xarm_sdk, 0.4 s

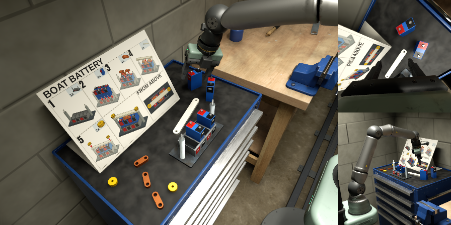R 635 61 1099, 28 10 -96, -65 -71 -26, 74. Camera 269 608 1603, 47 -51 -72, -78 -63 -7
arm.set_servo_cartesian([635.2, 60.8, 1099.1, -164.6, -7.7, -44.4])
arm.set_gripper_position(570)

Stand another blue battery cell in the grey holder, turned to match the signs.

arm.set_servo_cartesian([688.8, -20.6, 1086.8, -178.2, -18.7, -22.0])
